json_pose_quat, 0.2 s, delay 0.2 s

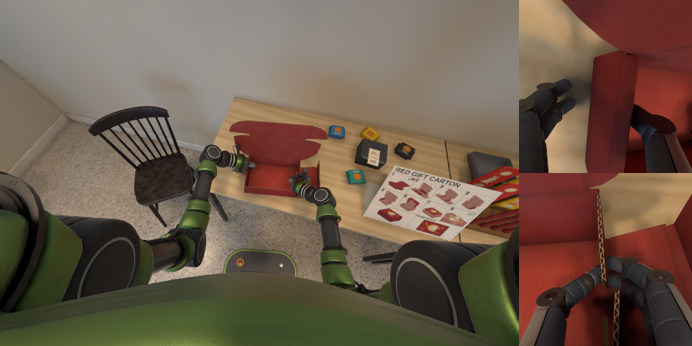R 519 -153 826, 73 -2 -69, -2 -100 0, 0, tips 0 -7 145, 12 8 146, -12 7 146. L 541 86 843, 25 -30 -92, -2 -95 31, 39, tips 0 11 147, 12 -47 149, -12 -43 149. Base. Camera 92 5 1700, 45 3 -89, 7 -100 0
{"right": {"position": [0.519, -0.153, 0.826], "rotation": [0.005, 0.919, -0.007, 0.395], "gripper": 0.000, "thumb": [0.000, -0.007, 0.145], "index": [0.012, 0.008, 0.146], "middle": [-0.012, 0.007, 0.146]}, "left": {"position": [0.541, 0.086, 0.843], "rotation": [0.155, 0.979, 0.010, 0.128], "gripper": 0.039, "thumb": [0.000, 0.011, 0.147], "index": [0.012, -0.047, 0.149], "middle": [-0.012, -0.043, 0.149]}, "base": [0.000, 0.000, 0.000]}

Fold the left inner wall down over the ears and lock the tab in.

{"right": {"position": [0.516, -0.151, 0.816], "rotation": [0.002, 0.910, -0.004, 0.414], "thumb": [0.000, 0.007, 0.138], "index": [0.012, -0.001, 0.142], "middle": [-0.012, -0.005, 0.141]}, "left": {"position": [0.542, 0.087, 0.843], "rotation": [0.156, 0.979, 0.011, 0.129], "gripper": 0.012, "thumb": [0.000, 0.001, 0.143], "index": [0.012, -0.035, 0.148], "middle": [-0.012, -0.031, 0.149]}}
